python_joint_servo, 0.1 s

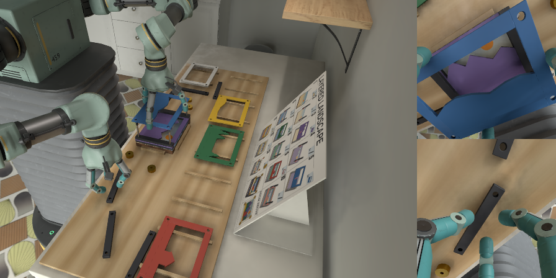R joints 89 61 -100 127 -127 99 24, 384 -286 861, 0 0 -100, -98 -20 0, 34, tips 0 -25 147, 21 12 147, -22 12 147. L joints 98 9 -95 102 -116 103 -30, 429 -33 937, 0 0 -100, 0 -100 0, 139, tips 0 79 147, 68 -36 147, -68 -36 147. Torso joints 326. Base. Camera 770 -735 1499, -19 73 -66, 96 28 3
right.servo_j([1.558, 1.070, -1.743, 2.215, -2.214, 1.719, 0.422])
right.gripper.move(0.034)
right.move_thumb(0.000, -0.025, 0.147)
right.move_index(0.021, 0.012, 0.147)
right.move_middle(-0.022, 0.012, 0.147)
left.servo_j([1.702, 0.165, -1.653, 1.777, -2.021, 1.789, -0.528])
left.gripper.move(0.139)
left.move_thumb(0.000, 0.079, 0.147)
left.move_index(0.068, -0.036, 0.147)
left.move_middle(-0.068, -0.036, 0.147)
torso.move(0.326)
base.move(0.000, 0.000, 0.000)

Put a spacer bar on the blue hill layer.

right.servo_j([1.558, 1.065, -1.741, 2.214, -2.213, 1.721, 0.426])
right.move_index(0.021, 0.013, 0.147)
left.servo_j([1.702, 0.169, -1.653, 1.780, -2.022, 1.789, -0.529])
left.gripper.move(0.125)
left.move_thumb(0.000, 0.076, 0.148)
left.move_index(0.049, -0.032, 0.151)
left.move_middle(-0.048, -0.031, 0.151)
